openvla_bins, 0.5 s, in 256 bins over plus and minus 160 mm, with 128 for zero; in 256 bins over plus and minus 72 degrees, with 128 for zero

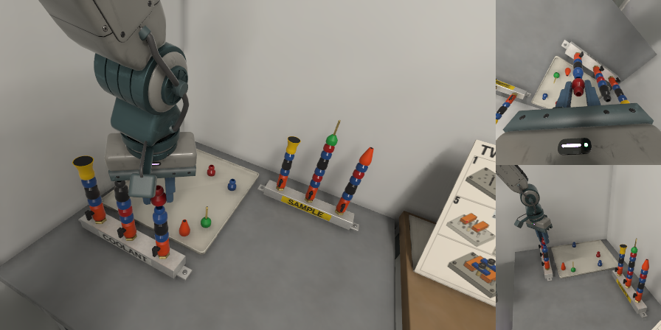R -148 49 433, -19 65 74, -96 5 -29, 24. Base. Camera 1335, 14 -79 -60

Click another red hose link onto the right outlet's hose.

125 142 139 128 128 128 0 128 128 128
